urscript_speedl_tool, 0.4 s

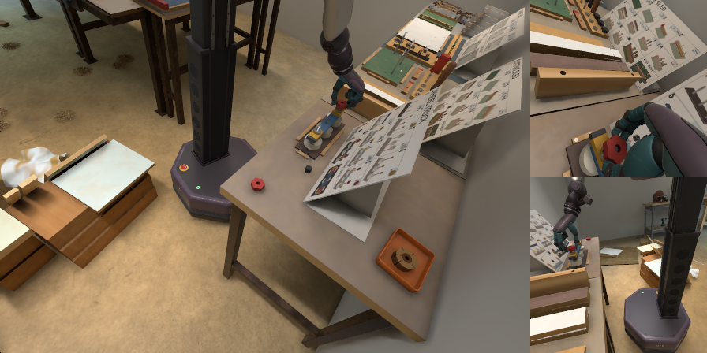R 350 488 736, 0 100 1, 100 0 4, 35, tips 16 21 124, 23 71 126, 6 71 126, -11 43 55, -22 42 51. Base. Camera 1412, 13 78 61, 99 -17 0

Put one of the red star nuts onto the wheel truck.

speedl(in_tool([-0.004, -0.003, 0.001, 0.02, -0.02, -1.75]), a=5)
rq_move(117)
set_thumb([-0.003, -0.016, 0.001])
set_index([-0.001, 0.019, 0.000])
set_middle([-0.001, 0.021, 0.000])
set_ring([-0.001, -0.005, 0.015])
set_little([0.001, -0.004, 0.012])
set_base([0.000, 0.000, 0.000])
